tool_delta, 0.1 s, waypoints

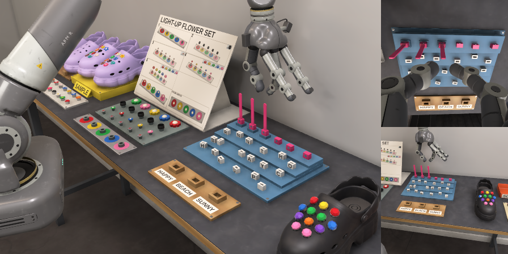R 162 488 1166, 3 100 -4, 58 -5 -82, 16, tips 0 -21 176, 30 123 159, 0 18 178, -30 123 159. Base. Camera 666, -3 45 89, 100 7 0

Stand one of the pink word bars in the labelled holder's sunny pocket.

R499499504500500500501t500500499i500502499m500500500r500502499 B501500500
